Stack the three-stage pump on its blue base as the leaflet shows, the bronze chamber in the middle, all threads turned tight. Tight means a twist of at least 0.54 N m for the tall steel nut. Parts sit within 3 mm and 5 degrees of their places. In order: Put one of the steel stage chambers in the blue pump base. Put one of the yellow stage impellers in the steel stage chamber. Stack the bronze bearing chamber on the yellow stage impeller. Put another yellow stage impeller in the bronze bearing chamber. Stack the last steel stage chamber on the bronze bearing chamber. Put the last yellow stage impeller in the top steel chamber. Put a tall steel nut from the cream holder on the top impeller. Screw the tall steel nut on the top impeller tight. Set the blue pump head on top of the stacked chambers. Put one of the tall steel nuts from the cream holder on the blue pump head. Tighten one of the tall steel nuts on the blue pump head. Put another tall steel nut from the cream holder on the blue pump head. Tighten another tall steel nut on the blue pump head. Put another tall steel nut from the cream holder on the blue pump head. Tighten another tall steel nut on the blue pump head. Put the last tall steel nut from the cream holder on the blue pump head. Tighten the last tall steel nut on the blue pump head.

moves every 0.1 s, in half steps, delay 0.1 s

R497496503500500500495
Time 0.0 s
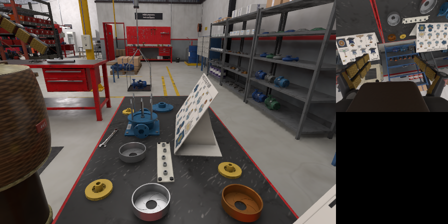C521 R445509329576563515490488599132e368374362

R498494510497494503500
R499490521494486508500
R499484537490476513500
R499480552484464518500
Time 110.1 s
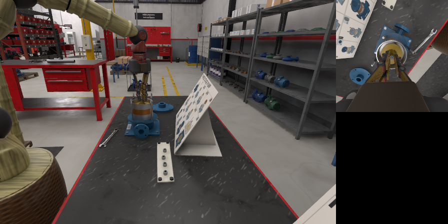C521 R469567471500600499410500455012e388466412

R502496499503620500500
R502496499503620500500
R502496499502612499510
R502496499502580499508
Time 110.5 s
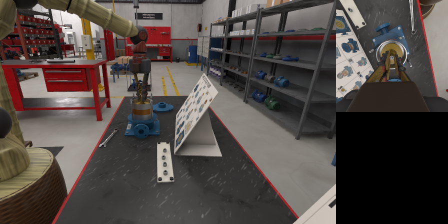C521 R469567471499600500408499539012e388466412

R502496499502542499500
R502496499502508499500
R499496498499480498500
R496496495499442498500
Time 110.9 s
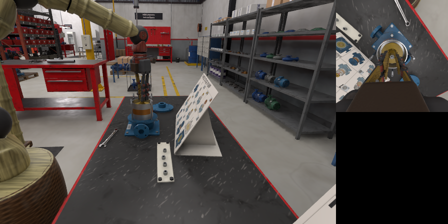C521 R469567472500600500421500561020e388466412

R495496497499408498500
R497496497500390500500
R499496498500388500500
R497496497500388500500
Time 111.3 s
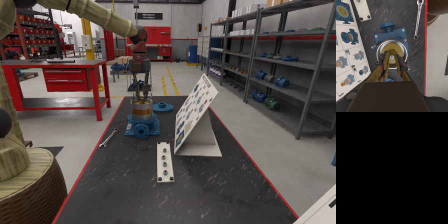C521 R469567471500600500400500499020e388465412

R497498497499388498500
R497496497499388498500
R497496497499388498500
R497496497499388498500
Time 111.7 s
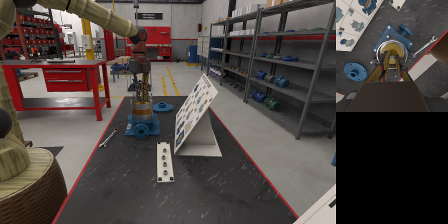C521 R469567471500600500433500426020e388465412

R497498497497388500500
R497496497497388500500
R497496497500388500500
R499496496500388500500
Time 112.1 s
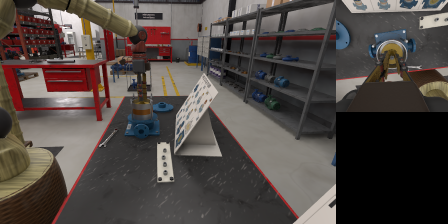C521 R469567471500600500508500400020e388465412

R499496496499388498500
R499498498499388498500
R499498498499394498500
R499496498500424500500
